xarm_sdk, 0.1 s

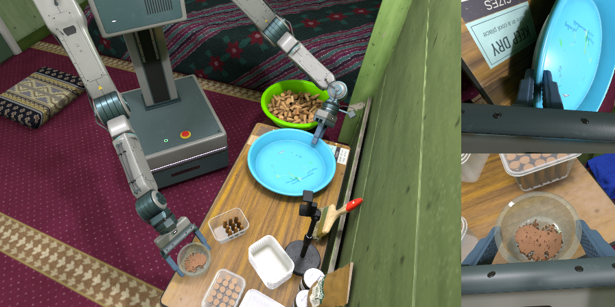R 782 -83 36, 69 32 -64, 42 -91 0, 97. L 509 503 33, 41 -58 -70, 22 -69 69, 10. Camera 1168 -71 927, -62 20 -76, 36 93 -5
right.set_servo_cartesian([782.3, -83.0, 36.3, -179.8, -49.9, 24.8])
right.set_gripper_position(751)
left.set_servo_cartesian([508.6, 503.3, 32.6, 135.4, -8.8, 26.1])
left.set_gripper_position(79)

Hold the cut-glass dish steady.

right.set_servo_cartesian([782.8, -82.6, 36.7, -179.8, -49.9, 24.8])
right.set_gripper_position(850)
left.set_servo_cartesian([508.2, 503.2, 32.8, 135.4, -8.7, 26.1])
left.set_gripper_position(210)
